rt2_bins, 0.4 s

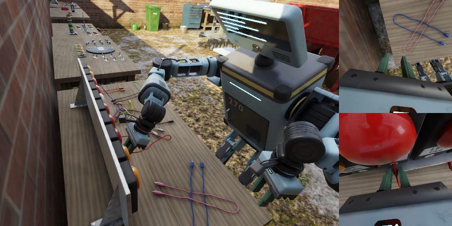R 662 -67 133, 56 -1 -83, -1 -100 0, 20. L 388 321 228, 8 -3 -100, -43 -90 -1, 32. Base. Camera 786 432 686, -44 -70 -57, -88 47 9

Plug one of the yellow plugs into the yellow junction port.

0 127 127 130 128 128 128 181 128 128 128 128 128 128 181 128 128 128
